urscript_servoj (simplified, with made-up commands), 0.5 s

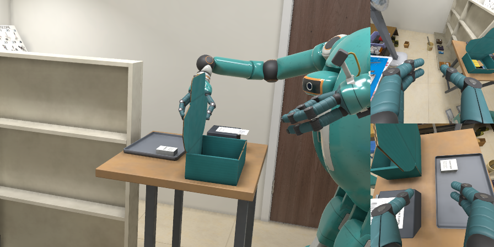R joints 52 59 -35 84 103 -73 37, 526 -215 125, 10 64 -76, 98 -21 -5, 74, tips 0 -46 146, 12 45 147, -12 46 147. L joints -16 52 64 115 -80 80 -108, 323 529 291, 81 -32 -50, -28 -95 15, 32, tips 0 25 146, 12 -24 147, -12 -24 147. Torso joints 482. Base. Camera 486 1292 447, 5 -97 -23, -100 -6 5
right: servoj([0.9083, 1.0256, -0.6125, 1.4630, 1.8049, -1.2761, 0.6411])
right: rq_move(105)
right: set_thumb([0.000, -0.046, 0.146])
right: set_index([0.012, 0.045, 0.147])
right: set_middle([-0.012, 0.046, 0.147])
left: servoj([-0.2784, 0.9153, 1.1096, 2.0011, -1.4033, 1.3928, -1.8789])
left: rq_move(191)
left: set_thumb([0.000, 0.025, 0.146])
left: set_index([0.012, -0.024, 0.147])
left: set_middle([-0.012, -0.024, 0.147])
set_torso([0.482])
set_base([0.000, 0.000, 0.0000])

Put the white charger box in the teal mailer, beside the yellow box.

right: servoj([1.1419, 0.7468, -0.7262, 1.0517, 1.6460, -1.2802, 0.4906])
right: rq_move(103)
right: set_thumb([0.000, -0.045, 0.146])
right: set_index([0.012, 0.046, 0.147])
left: servoj([-0.2788, 0.9143, 1.1106, 2.0016, -1.4023, 1.3931, -1.8795])
left: set_index([0.012, -0.023, 0.147])
left: set_middle([-0.012, -0.023, 0.147])
set_base([0.000, 0.000, -0.0002])
